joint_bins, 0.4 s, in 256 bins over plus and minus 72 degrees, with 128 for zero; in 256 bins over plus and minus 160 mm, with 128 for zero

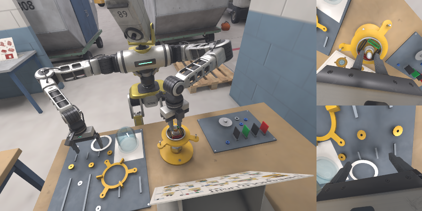R joints 107 75 -124 112 -95 67 -143, 395 -358 52, 9 1 -100, 0 -100 -1, 110. L joints 108 23 -106 89 -73 82 -96, 467 76 173, 0 0 -100, -37 93 0, 30. Torso joints 368. Base. Camera 928 -24 676, -78 6 -63, 16 98 -10

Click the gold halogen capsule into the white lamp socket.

128 128 128 128 128 128 128 255 127 128 127 129 127 127 129 70 128 128 128 128
